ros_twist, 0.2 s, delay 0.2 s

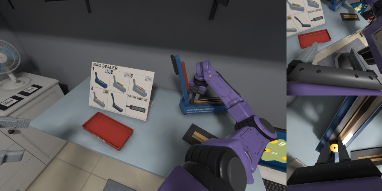R 289 -680 939, 0 0 -100, -100 -7 0, 24. L 448 48 1167, -22 -75 -62, -97 26 3, 94. Base. Camera 109 -59 1452, 54 -54 -65, -71 -71 0

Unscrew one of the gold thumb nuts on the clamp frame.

right_twist: {linear: {x: -0.011, y: 0.000, z: 0.000}, angular: {x: 0.00, y: -0.01, z: -2.10}}
right_gripper: {position: 0.039}
left_twist: {linear: {x: 0.000, y: 0.000, z: 0.000}, angular: {x: 0.00, y: 0.00, z: 0.00}}
left_gripper: {position: 0.094}
cmd_vel: {linear: {x: 0.000, y: 0.000}, angular: {z: 0.00}}
